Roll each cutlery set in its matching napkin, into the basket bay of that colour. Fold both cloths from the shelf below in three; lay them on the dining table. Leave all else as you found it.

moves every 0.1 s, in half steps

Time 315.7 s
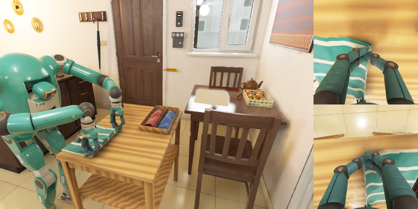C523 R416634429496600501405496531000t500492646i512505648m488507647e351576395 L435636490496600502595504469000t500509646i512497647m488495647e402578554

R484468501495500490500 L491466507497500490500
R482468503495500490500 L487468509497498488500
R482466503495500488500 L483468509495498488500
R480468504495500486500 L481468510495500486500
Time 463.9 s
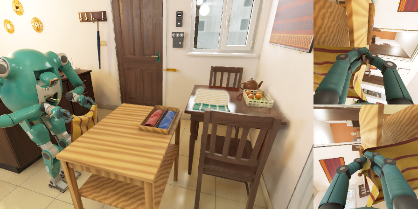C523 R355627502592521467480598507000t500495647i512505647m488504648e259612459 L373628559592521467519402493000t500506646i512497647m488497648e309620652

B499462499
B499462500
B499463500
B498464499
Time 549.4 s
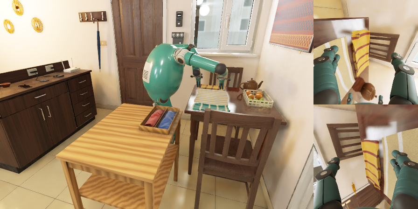C523 R671617685541553574475585453126t500426646i512570647m488570647e620563577 L616619707537554575524416548126t500572646i512427647m488427647e588536716

R489454489498506502500t500497500 L488454503498506500500t500504499
R487454489498506502500 L486454503498508500500t500503499
R485456489496506502500 L485454507498508502500
R485458489496506502500t500501500 L483456509498506502500
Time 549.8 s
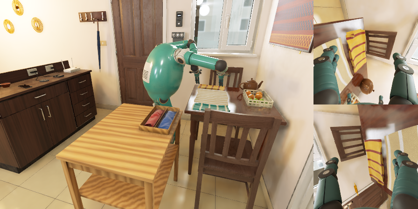C523 R668607683544555571471583453126t500424646i512574647m488574647e618556574 L613609708541556572528417548126t500575646i512426647m488426647e587526719

R483458489496508502500t500501500 L483458509498506502500
R483458489496508502500 L483458511496508502500
R485458491496508502500 L483456511496510502500
R485458491496508502500 L483456511496508502500
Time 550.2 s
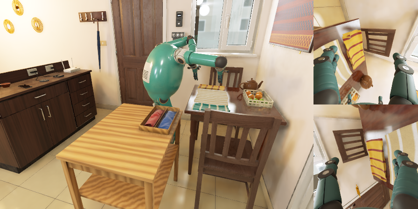C523 R665598680547558566466581452126t500425646i512574647m488574647e617549571 L609599710545558567532419548126t500575645i512426647m488426647e586516725

R483460489496508504500 L483458513496508504500
R483460489494508504500 L483458515496508504500
R483462491494510504500 L483458515494510504500
R483464493494508504500 L483462515494508504500
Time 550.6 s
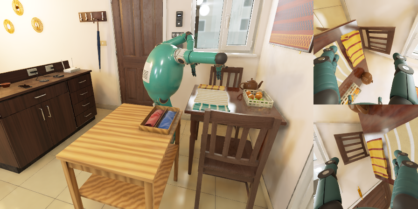C523 R661590678550562560460578452126t500425646i512574647m488574647e616543570 L606590713548562562538422549126t500575645i512426647m488426647e583507734

R485470493496508504500 L485466515496506504500
R492480495496506502500 L491476511498506502500e485472519
R496488496 L494488504498504502500
R498494498 L498494502
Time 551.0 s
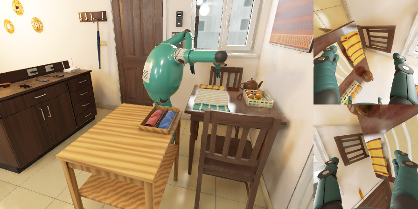C523 R659586677551564557458577451126t500425646i512574647m488574647e615539570 L604586715549565559542424549126t500575645i512426647m488426647e580501739

hold
hold
hold
hold
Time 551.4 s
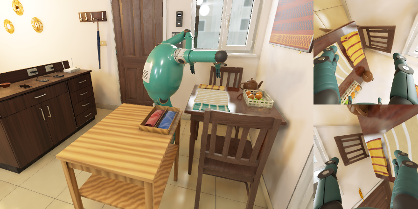C523 R659586677551564557458577451126t500425646i512574647m488574647e615539570 L604586715549565559542424549126t500575645i512426647m488426647e580501739

hold
hold
hold
hold
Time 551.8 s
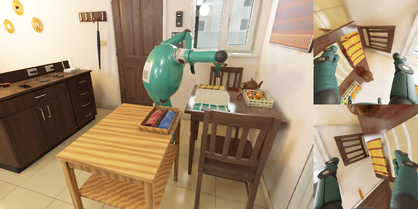C523 R659586677551564557458577451126t500425646i512574647m488574647e615539570 L604586715549565559542424549126t500575645i512426647m488426647e580501739

done
